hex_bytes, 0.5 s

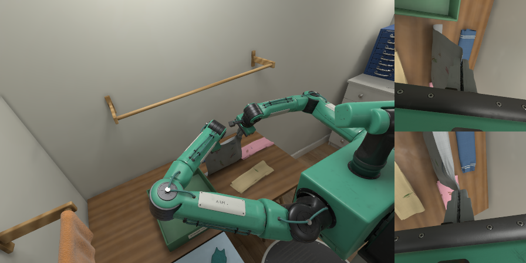R 145 686 863, -24 87 43, -40 -49 77, 2. L -35 688 768, -23 87 44, -40 -50 77, 2. Base. Camera 1730, -8 60 80, 99 13 0

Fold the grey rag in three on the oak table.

8035FC8368B37FC800F908045FB8238CA7F47FAF93800800800
